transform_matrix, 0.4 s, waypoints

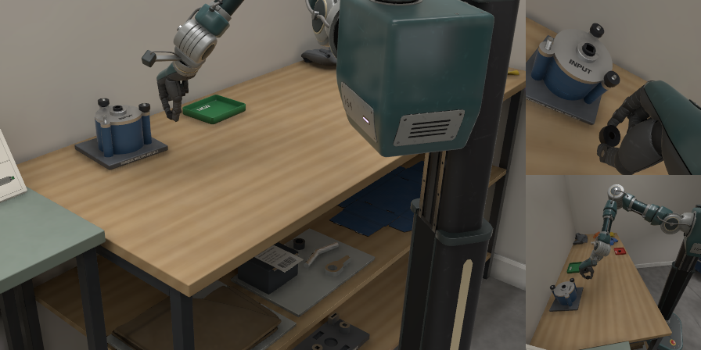R 327 -565 121, 0 0 -100, 32 -95 0, 13, tips 15 26 124, 15 63 125, 7 45 63, -10 42 57, -22 41 52. Base. Camera 514 959 731, -23 -86 -45, -97 26 1
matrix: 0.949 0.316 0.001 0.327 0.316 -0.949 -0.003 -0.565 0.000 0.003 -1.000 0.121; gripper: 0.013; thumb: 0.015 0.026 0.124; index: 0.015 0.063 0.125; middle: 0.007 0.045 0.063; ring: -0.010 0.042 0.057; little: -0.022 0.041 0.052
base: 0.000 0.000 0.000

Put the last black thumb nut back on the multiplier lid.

matrix: 0.949 0.315 0.004 0.411 0.315 -0.949 -0.013 -0.579 0.000 0.013 -1.000 0.160; gripper: 0.000; thumb: 0.016 0.039 0.121; index: 0.017 0.050 0.121; middle: 0.007 0.044 0.063; ring: -0.010 0.043 0.056; little: -0.022 0.042 0.051
